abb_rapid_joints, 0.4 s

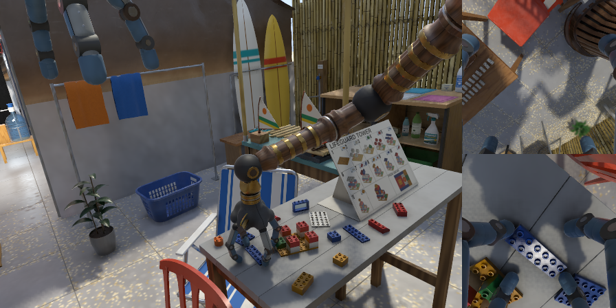R joints 21 48 -102 81 48 -75 82, 573 33 20, 0 0 -100, 98 -22 0, 94, tips 0 -58 179, 57 0 179, 0 56 179, -57 0 179. L joints -27 107 69 135 -116 -92 -21, 368 480 633, 0 0 -100, 0 -100 0, 195, tips 0 110 179, 110 0 179, 0 -110 179, -110 0 179. Torso joints 585. Base. Camera -65 572 642, 75 -57 -33, -63 -77 -10
T_ROB_R: MoveAbsJ [21.4,48.0,-101.5,80.6,48.5,-75.2,82.0], vmax, fine, tool0;
T_ROB_R: g_MoveTo 94.4;
T_ROB_R: Set_thumb [0.0,-57.6,178.7];
T_ROB_R: Set_index [57.3,0.1,178.8];
T_ROB_R: Set_middle [-0.5,56.4,178.9];
T_ROB_R: Set_ring [-57.0,-0.3,178.7];
T_ROB_L: MoveAbsJ [-27.1,106.7,69.4,134.9,-115.9,-92.2,-21.5], vmax, fine, tool0;
T_ROB_L: g_MoveTo 195.4;
T_ROB_L: Set_thumb [0.0,109.8,178.8];
T_ROB_L: Set_index [109.9,0.0,178.8];
T_ROB_L: Set_middle [0.0,-109.9,178.8];
T_ROB_L: Set_ring [-109.8,0.0,178.8];
Set_torso [584.6];
Set_base [0.0,0.0,0.0];

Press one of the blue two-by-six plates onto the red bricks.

T_ROB_R: MoveAbsJ [21.5,48.5,-102.3,80.7,48.9,-74.6,82.4], vmax, fine, tool0;
T_ROB_R: g_MoveTo 89.9;
T_ROB_R: Set_thumb [0.0,-55.5,178.7];
T_ROB_R: Set_index [49.0,0.1,178.8];
T_ROB_R: Set_middle [-0.4,54.7,178.5];
T_ROB_R: Set_ring [-49.2,-0.3,178.7];
T_ROB_L: MoveAbsJ [-27.0,106.7,69.5,134.9,-115.8,-92.2,-21.5], vmax, fine, tool0;
Set_base [0.2,0.0,0.0];
